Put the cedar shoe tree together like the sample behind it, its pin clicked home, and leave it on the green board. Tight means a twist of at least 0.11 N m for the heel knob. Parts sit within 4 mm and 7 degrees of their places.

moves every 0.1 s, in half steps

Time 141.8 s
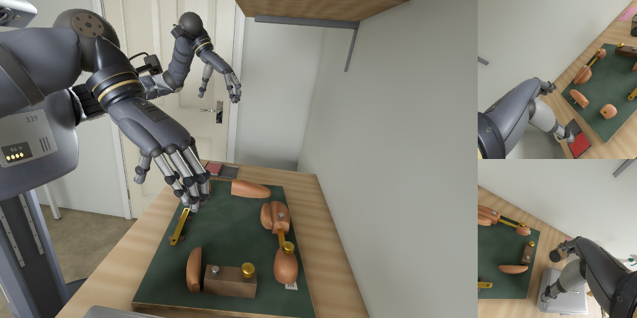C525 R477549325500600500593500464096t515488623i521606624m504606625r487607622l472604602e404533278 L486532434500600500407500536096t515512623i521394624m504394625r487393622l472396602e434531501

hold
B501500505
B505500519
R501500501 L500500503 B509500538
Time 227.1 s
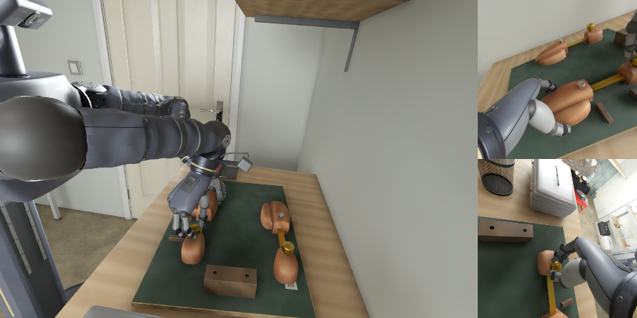C525 R482596355512599512430517431017t515531624i523561625m506565625r490542556l478542551e447527308 L482608402499594467400500503077t514497625i524404626m506405625r490457556l478458551e439557498

R499500504500614500500
R499500504501614499500 Lt502484500
R500502503501614499500
R500502503501614499500t502521493i499492498m500486495r500501499l500500499
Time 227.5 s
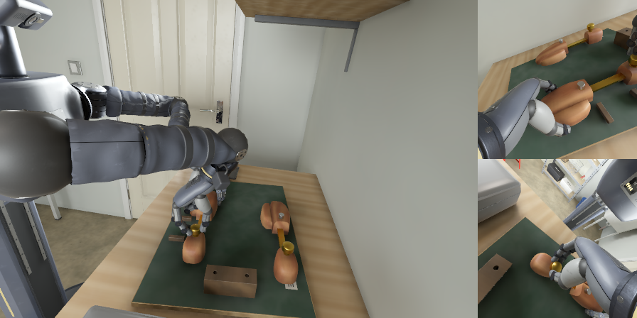C525 R482596355517599498402517509017t515531624i524561625m506565625r490542556l478542551e446529304 L482608402499594467400500503077t514497625i524404626m506405625r490457556l478458551e439557498

R500500503501614499500t501520494i499493498m500487495
R501500504501614499500t501518494i499494498m500488495
R503502503501614499500
R501500501501614499500
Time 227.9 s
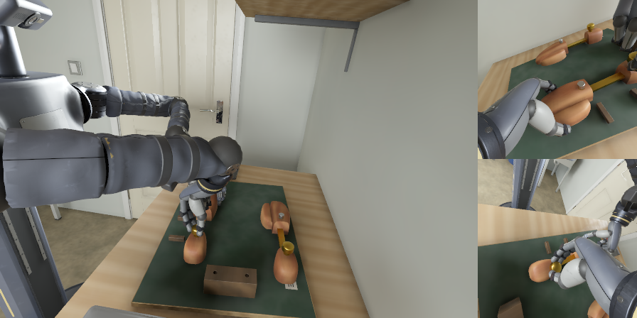C525 R482596355510598486444518581017t515530624i524561624m507565625r490543556l478542550e441529292 L482608402499594467400500503077t515497625i524404626m506405625r490457556l478458551e439557498

R501500501500614500500
R504500501500614500500t501519494
R503500500501608499500t502522492i498493497m499486494e464444476
R503500500501598499500t502519494i498494498m499487495
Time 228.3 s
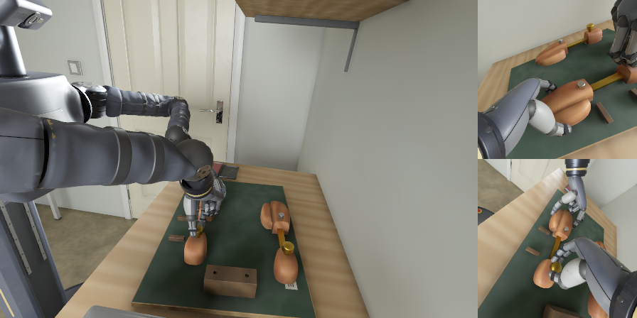C525 R482596355496598483523518596017t515530624i524561624m507565625r490543556l478542550e433520284 L481608402499594467400500503077t516497625i524404626m506405625r490457556l478458551e439557498

R503500500501582499500
R501500501501546499500m499488495
R500500500
Rt501518494 Li499507501
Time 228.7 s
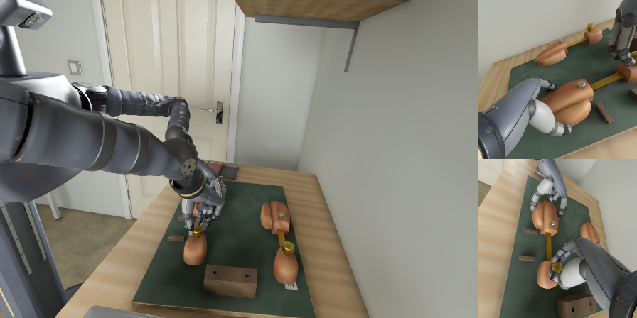C525 R482596355492599485550517585017t515530624i523561624m506565625r490543556l478542550e430511286 L481608402499594467400500503077t516497625i524404626m506405625r490457556l478458551e439557498

hold
Lt500483500
Rt501512497i500496499m500492497
R500500500500498500500t500503500i500499500m500498500
R500500500500492500500t500499500i500501500m500501500 Li500507501
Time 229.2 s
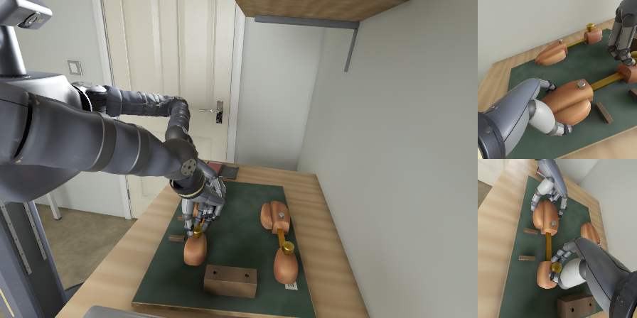C525 R482596355493599485548516586019t515529625i524561625m506565626r490543556l478542550e430511286 L481608402499594467400500503077t515497625i523404626m506405625r490457556l478458551e439557498

R500500500499486501500t500498500i500503500m500503500
R500500500499480501500t500497500i500504500m500504500
R499500501500464500500t500495500i500506500m500505500r500500501l500500501
R497500500500444500500t500494500i500506501r500499504l501499503
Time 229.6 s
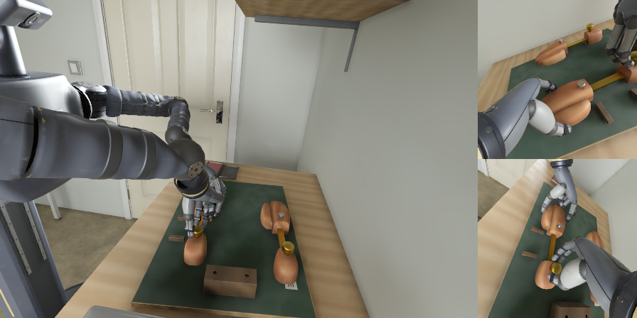C525 R482596355496598483527517595029t515525625i523567625m506570626r490543556l478542551e431516284 L481608402499594467400500503077t515497625i524404626m506405625r490457556l478458551e439557498

R499500499500422500500t500496500i500505501r500497505l501497504 Lt499484500
R499500499500404500500m501500500r500498506l500499504
R497500500500398500500r500499503l500499502
R497500500500398500500i500501500r500500502l501500502
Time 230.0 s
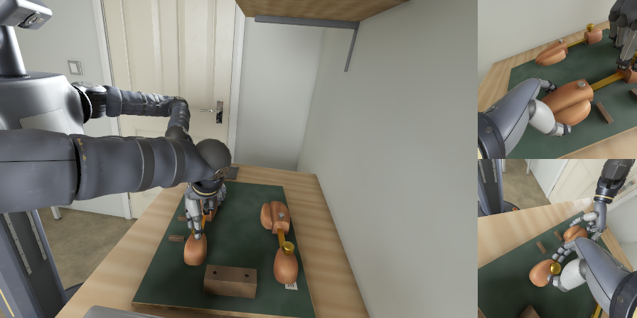C525 R482596355508599485458517589034t515522625i524570626m506571626r490540562l478540555e437527287 L482608402499594467400500503077t515497625i524404626m506405625r490457556l478458551e439557498

R497500500499396501500r500500502l501500502 Lt500483500
R497500497499396501500t500501500
R500500497500396500500r500500502l500500502e527504555
R500500497500398500500r500500502
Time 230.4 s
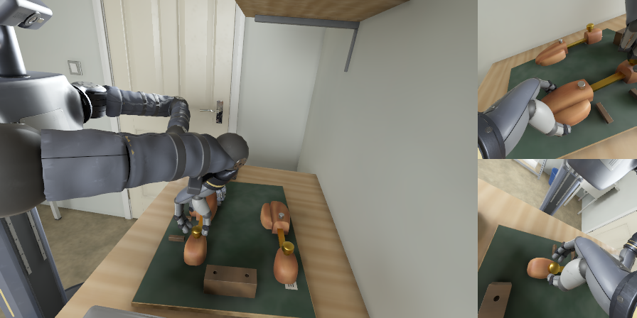C525 R482596355516599495407517533033t515522625i524571626m507571626r490540564l478540558e444531298 L482608402499594467400500503077t515497625i524404626m506405625r490457556l478458551e439557498

R500500497499398499500r500500502l500500502
R500502497499396499500
R500500497499396501500
R500500497499398501500l501499501
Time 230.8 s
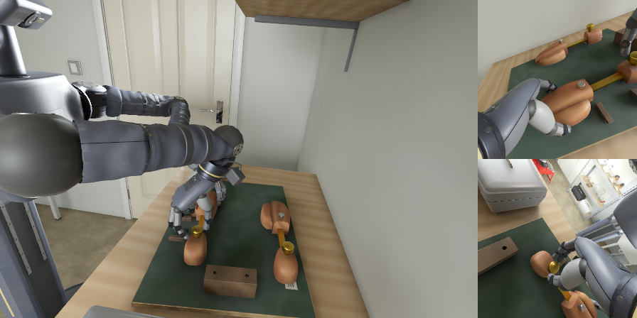C525 R482596355515599508411517457033t515523625i524571626m507571626r490540566l478540559e447530306 L482608402499594467400500503077t515497625i524404626m506405625r490457556l478458551e439557498

R501500499500398500500e499464521 Lt501483500
R501500499500398500500
R503498500500398500500e492468500
R504500499500398500500
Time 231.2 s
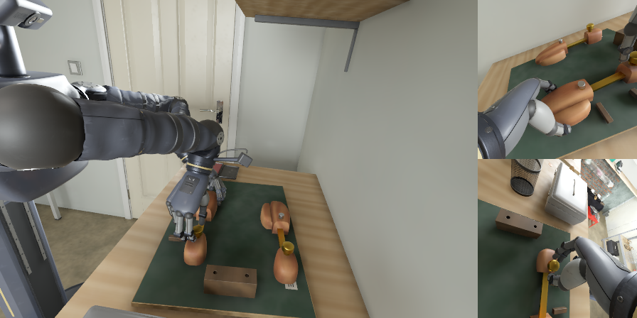C525 R483596355505598516468517407033t515523625i524571626m507571626r490540566l479539560e446524309 L481608402499594467400500503077t515497625i524404626m506405625r490457556l478458551e439557498

R504500499500398500500
R503500500500410500500
R500498500500450500500
R499500501500486500500
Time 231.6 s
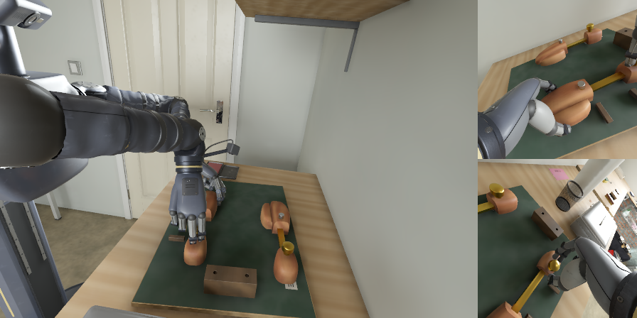C525 R482596355497599517519517403033t515523625i524571626m507571626r490540566l479539560e444521304 L481608402499594467400500503077t515497625i524404626m506405625r490457556l478458551e439557498

hold
hold
hold
R499500499500504500500t500508500i500492500m500494500
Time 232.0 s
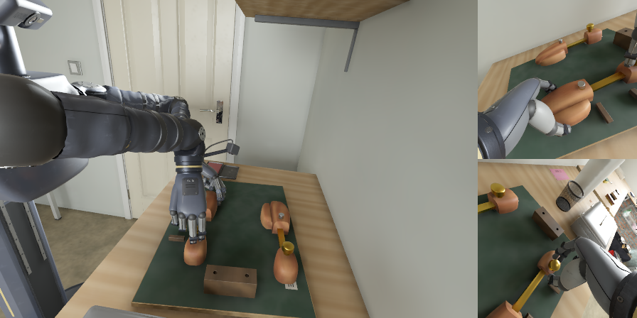C525 R483596355497599517519517403033t515523625i524571626m507571626r490540566l479539560e444521304 L481608402499594467400500503077t515497625i524404626m506405625r490457556l478458551e439557498

R499500499500506500500t500511500i500489500
R500500500500506500500t500505500i500494500m500494500
R500500500500508500500t500500499i500502500m500494500
R500500500500510500500t501507498i499493498m500496499
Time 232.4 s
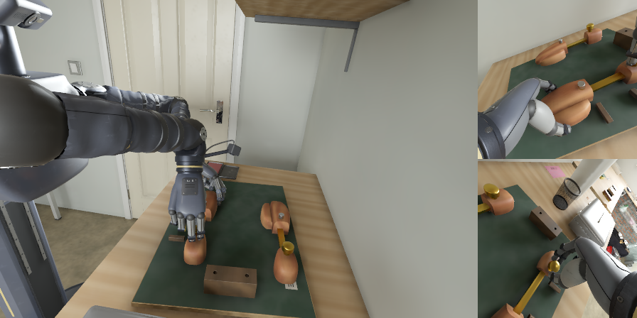C525 R482596355498599517512517402022t515528624i524567626m507564626r490540566l479539560e444521305 L481608402499594467400500503077t515497625i524404626m506405625r490457556l478458551e439557498

R500500500500514500500t502522493i498486496m499491496r500500498l500500498
R499500501500530500500t503528490i498484495m499489494r500500497l501500497
R499500501500550500500
R499500501500572500500i498485495r500500497l501501497e509508520
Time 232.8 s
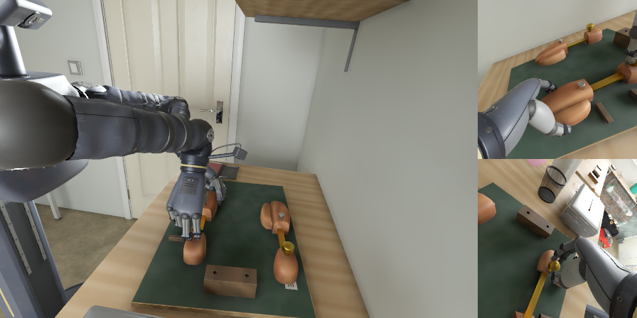C525 R482596355503599517483517403017t514531624i524564626m506563625r490540563l479539557e445523307 L481608402499594467400500503077t515497625i524404626m506405625r490457556l478458551e439557498

R497500500500588500500r500500497
R497500500500594500500t505525491l500500498
R497500500500594500500t506527490i496484495m500489496r500500497l500500498
R497500500501594499500t506524491i496485495m500491496l500500498
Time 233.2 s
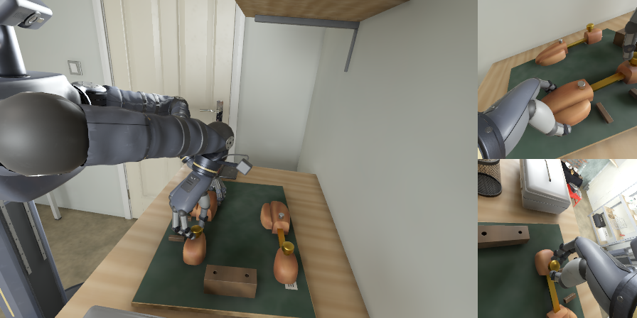C525 R482596355513599510424517438017t514531624i525564626m506562625r490540560l479539554e447526310 L481608402499594467400500503077t515497625i524404626m506405625r490457556l478458551e439557498

R499500501501596499500e497508486
R499500501500596500500t506526490i497484495m500490496r500501498l500501498
R500500500500592500500t507528489i497483494m499489495r500501498
R501500501501578499500t509530487i497482493m499487494
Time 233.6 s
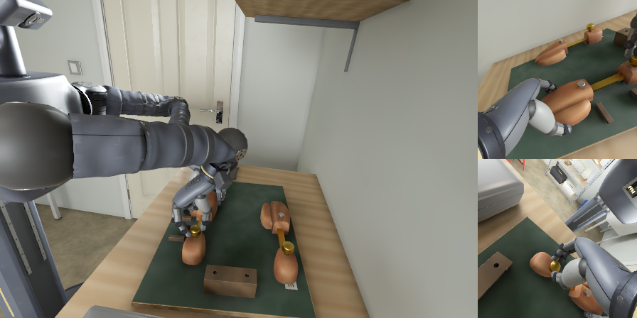C525 R482596355517599499401517502016t509531623i525563626m506563625r490541558l479540552e446528306 L482608402499594467400500503077t515497625i524404626m506405625r490457556l478458551e439557498

R501500501503560500500t512529488i496483494r500501499l500501499 Lt500484500
R499500501503534500500t514528489i496484494
hold
Rt516527489m500488495r499501499l500501499
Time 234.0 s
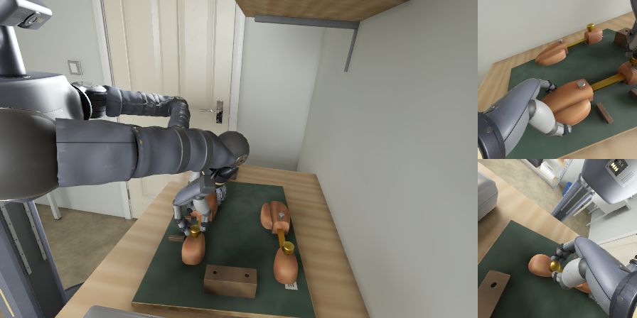C525 R482596355516599497404517522016t508532623i525563626m506563624r490542557l478541551e445528302 L482608402499594467400500503077t515497625i524404626m506405625r490457556l478458551e439557498

Rt516526490
hold
Rt511517495i497490497m500493497
R500498500t502504499i499498499m500498499
Rt500499500i500501500m500501500
R501496499t500498500i500502500m500502500 Lt499484500
R501490499t501497500i500503500m500503500
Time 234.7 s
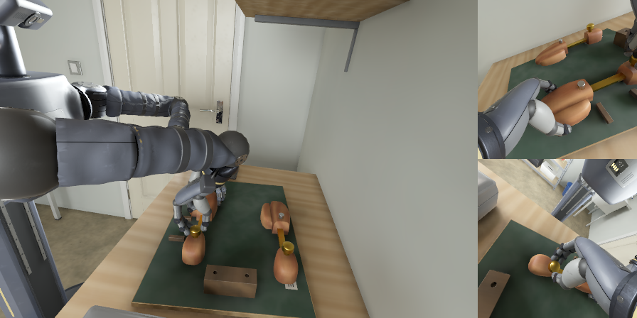C525 R482596355516599497404517522020t508529623i525565626m506565625r490542556l478542551e445528302 L482608402499594467400500503077t515497625i524404626m506405625r490457556l478458551e439557498

R500476500t501495500i500505500m500505500r500499501l500499501
R499464501t504492500i499507499m500508500r500499504l500498503
R500456500t505494501i499505500m500504501l501497504
R500460500t505497501m500502501r500499507l501499504
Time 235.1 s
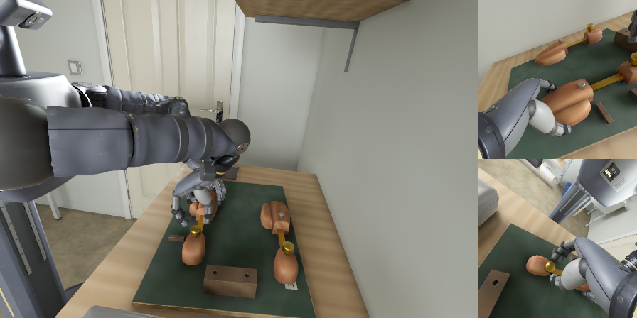C525 R482590355517599497404517522032t510524624i525571625m506571625r490541558l478541553e444525302 L482608402499594467400500503077t515497625i524404626m506405625r490457556l478458551e439557498

R500476500
Rt502500500r500500504l500500502
Rr500500502l500500502 Lt500484500
Rr500500502
Rl501500502
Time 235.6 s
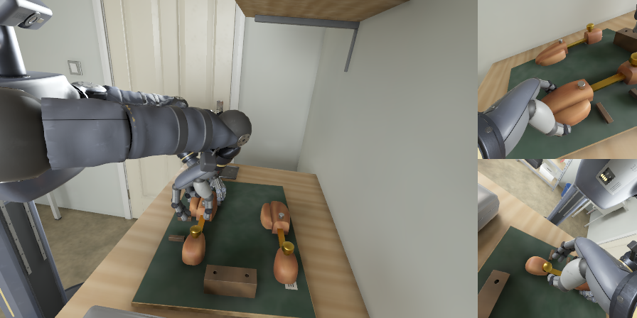C525 R482586355517599497404517523035t515522624i524572626m506572626r490540565l478540557e444524302 L482608402499594467400500503077t515497625i524404626m506405625r490457556l478458551e439557498

hold
hold
Rl500500501
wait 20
R499492499 Lt500486500i500506501m500509500
R497484497 L500496500t500494500i500502500m500504500
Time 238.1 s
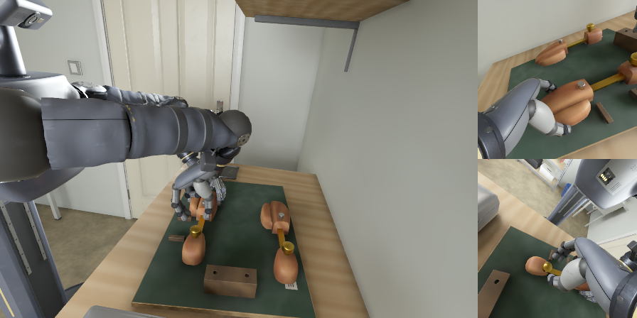C525 R482585355517599497404517523035t515522624i524572626m506572626r490540566l478540559e444523302 L482608402499594467400500503077t515497625i524404626m506405625r490457556l478458551e439557498

R489472492e490480490 L500484500t500501500i500499500m500499500
R481464485e484470485 L500468500t500502500i500498500m500498500
R476462479e480474475 L496444501t500503500m500497500
R474466478e480482472 L492426506t500505500i500497500m500496500r500500501
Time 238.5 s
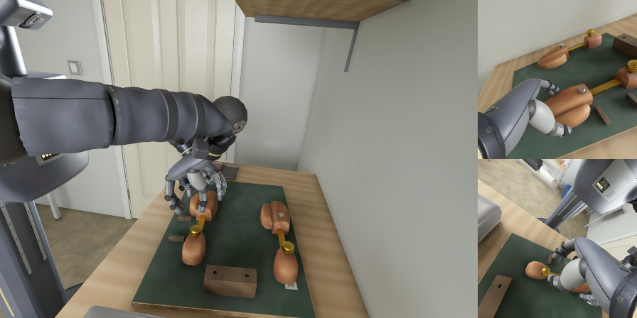C525 R479578352517599497404517523035t515522624i524572626m506572626r490540566l478540559e440518298 L481601402499594466400500503082t515499625i524402626m506403625r490457556l478458551e440554499

R479476482 L482422513t500513499i500493499m500490500r500501502l500501501
R487486487 L475430523r500502506l500502505
L475448523i500496499r500501504l500501504
R499498501 L480470517r500501507l500501503
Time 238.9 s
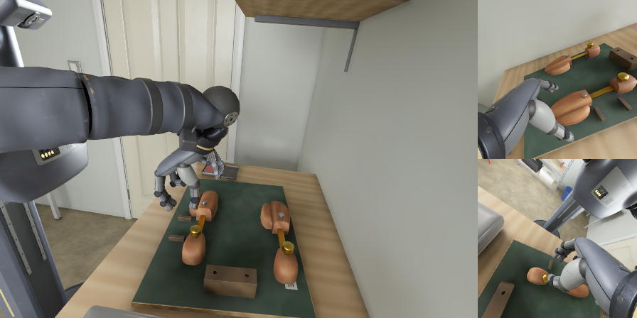C525 R476574349517599497404517523035t515522624i524572626m506572626r490540566l478540559e438516294 L477586406499594466400500503096t515512623i524395625m506394626r490459560l478460555e436547503

L492488509i500499500l501502503
L499496501r500501504
R501500499 Lr500500502l501501503
hold
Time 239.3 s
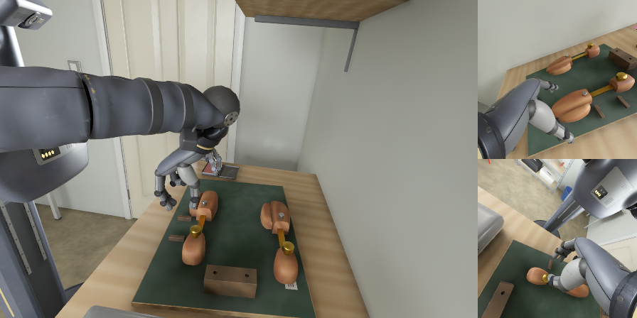C525 R476574349517599497404517523035t515522624i524572626m506572626r490540566l478540559e438516294 L475584407499594467400500503096t515512623i524396625m506394626r490460565l479462558e435546504

hold
Ll500499501
hold
hold
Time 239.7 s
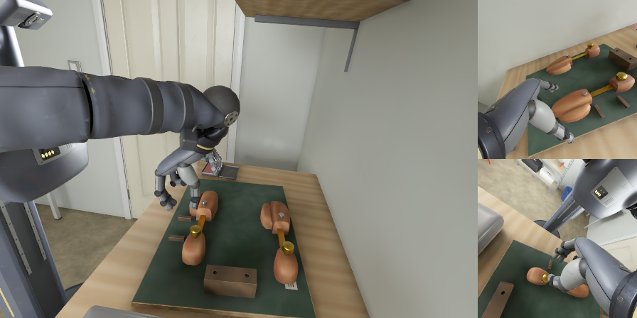C525 R476574349517599497404517523035t515522624i524572626m506572626r490540566l478540559e438516294 L475584407499594467400500503096t515512623i524396625m506394626r490460566l479461559e435546504

hold
hold
hold
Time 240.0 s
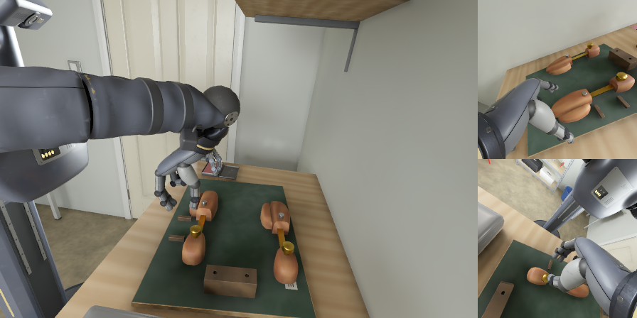C525 R476574349517599497404517523035t515522624i524572626m506572626r490540566l478540559e438516294 L475584407498594467400500503096t515512623i524396625m506394626r490460566l479461559e435546504

hold
hold
hold
hold
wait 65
done
